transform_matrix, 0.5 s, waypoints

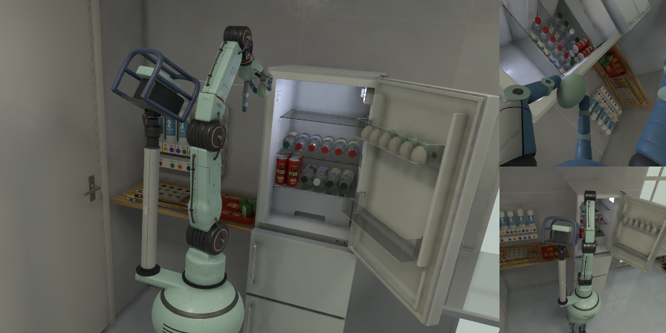R 289 -55 760, 64 -14 -75, -21 91 -35, 97, tips 0 -45 146, 97 56 127, -9 8 147. Base. Camera -1103 -489 925, 91 29 -31, 32 -94 7
matrix: -0.735 -0.213 0.643 0.289 -0.385 0.913 -0.138 -0.055 -0.558 -0.349 -0.753 0.760; gripper: 0.097; thumb: 0.000 -0.045 0.146; index: 0.097 0.056 0.127; middle: -0.009 0.008 0.147
base: 0.000 0.000 0.000

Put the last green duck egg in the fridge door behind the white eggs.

matrix: -0.736 -0.213 0.643 0.290 -0.386 0.912 -0.139 -0.054 -0.557 -0.350 -0.753 0.760; gripper: 0.082; thumb: 0.000 -0.036 0.145; index: 0.098 0.056 0.126; middle: -0.005 -0.002 0.143
base: -0.030 -0.029 -0.035
